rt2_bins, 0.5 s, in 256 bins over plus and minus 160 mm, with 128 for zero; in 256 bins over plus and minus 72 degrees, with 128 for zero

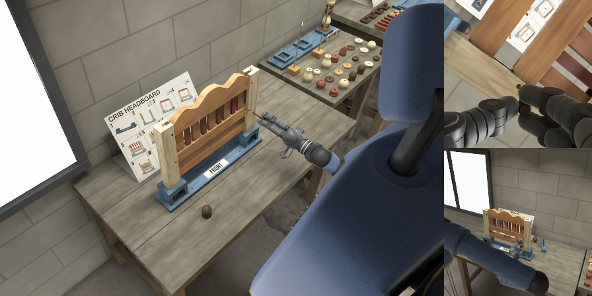R 682 -324 910, 97 22 6, -17 54 83, 0, tips 0 -10 177, 15 10 178, -15 11 178. Base. Camera -76 416 1889, 55 -39 -74, -57 -82 1

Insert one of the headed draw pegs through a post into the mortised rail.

0 130 129 128 142 131 128 255 128 128 128 128 128 128 128 128 128 128 128 128
